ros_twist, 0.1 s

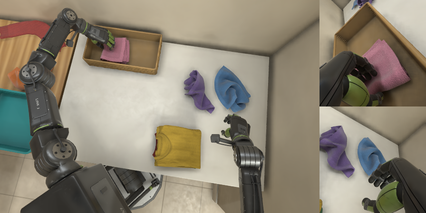R 599 -33 153, -4 6 -100, 84 54 0, 33, tips 15 23 124, 21 71 125, 4 71 125, -12 71 121, -27 73 109. L 383 644 38, 5 -1 -100, -72 70 -4, 34, tips 15 -22 124, 21 -71 125, 4 -71 125, -13 -72 122, -27 -73 110. Base. Camera 340 79 897, 11 16 -98, 82 -57 0

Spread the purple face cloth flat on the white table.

right_twist: {linear: {x: 0.000, y: 0.000, z: 0.000}, angular: {x: 0.00, y: 0.00, z: 0.00}}
right_gripper: {position: 0.033}
right_thumb: {thumb_x: 0.000, thumb_y: 0.000, thumb_z: 0.000}
right_index: {index_x: 0.000, index_y: 0.000, index_z: 0.000}
right_middle: {middle_x: 0.000, middle_y: 0.000, middle_z: 0.000}
right_ring: {ring_x: 0.000, ring_y: 0.000, ring_z: 0.000}
right_little: {little_x: 0.000, little_y: 0.000, little_z: 0.000}
left_twist: {linear: {x: 0.000, y: 0.000, z: 0.000}, angular: {x: 0.00, y: 0.00, z: 0.00}}
left_gripper: {position: 0.034}
left_thumb: {thumb_x: 0.000, thumb_y: 0.000, thumb_z: 0.000}
left_index: {index_x: 0.000, index_y: 0.000, index_z: 0.000}
left_middle: {middle_x: 0.000, middle_y: 0.000, middle_z: 0.000}
left_ring: {ring_x: 0.000, ring_y: 0.000, ring_z: 0.000}
left_little: {little_x: 0.000, little_y: 0.000, little_z: 0.000}
cmd_vel: {linear: {x: 0.000, y: 0.000}, angular: {z: 0.00}}
